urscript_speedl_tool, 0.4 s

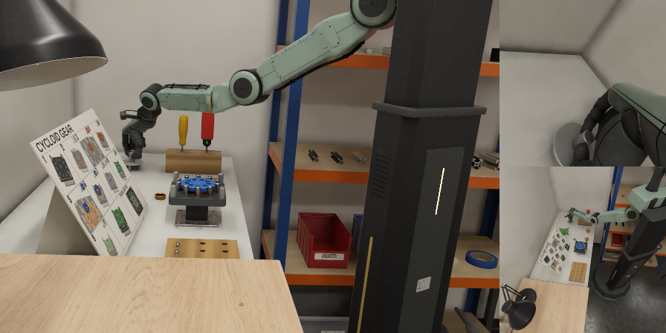R -374 451 1689, 0 100 0, -56 0 83, 5, tips 22 38 128, 25 71 130, 8 53 84, -14 49 74. Base. Camera 487, 2 26 97, 100 -7 0

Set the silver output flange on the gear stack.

speedl(in_tool([0.004, -0.058, -0.070, 0.00, 0.00, -0.05]), a=5)
rq_move(255)
set_thumb([0.000, 0.000, 0.000])
set_index([0.000, -0.001, -0.003])
set_middle([0.000, 0.000, -0.010])
set_ring([0.000, 0.003, -0.008])
set_base([0.000, 0.000, 0.000])
